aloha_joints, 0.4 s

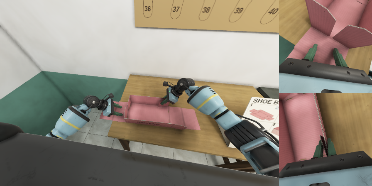R joints 71 22 -57 70 -105 77 -55, 562 -91 55, 0 46 -89, 100 -1 -1, 15. L joints 30 34 -20 100 -112 69 -50, 467 198 17, 25 -63 -73, -93 -37 0, 54. Torso joints 475. Base. Camera 143 12 594, 66 10 -74, 15 -99 0
[0.518, 0.601, -0.357, 1.743, -1.950, 1.202, -0.865, 0.49, 1.242, 0.382, -0.996, 1.216, -1.827, 1.342, -0.953, 0.13, 0.475, 0.000, 0.000, 0.000]

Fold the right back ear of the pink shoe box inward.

[0.518, 0.597, -0.363, 1.736, -1.963, 1.199, -0.865, 0.49, 1.245, 0.397, -0.991, 1.235, -1.822, 1.350, -0.942, 0.13, 0.475, 0.000, 0.000, 0.000]
